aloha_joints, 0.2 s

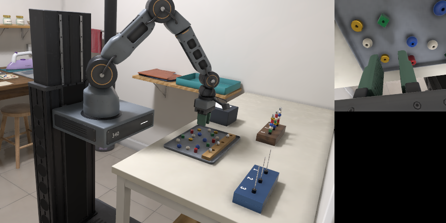R joints -45 34 110 0 36 46, 362 306 58, 0 0 -100, 0 -100 0, 25. Torso joints 495. Base. Camera 829 -760 477, -50 81 -32, 84 54 8
[-0.792, 0.592, 1.927, -0.002, 0.626, 0.795, 0.27, 0.495, 0.000, 0.000, 0.000]

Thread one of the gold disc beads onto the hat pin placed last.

[-0.841, 0.624, 1.940, 0.007, 0.581, 0.837, 0.27, 0.495, 0.000, 0.000, 0.000]
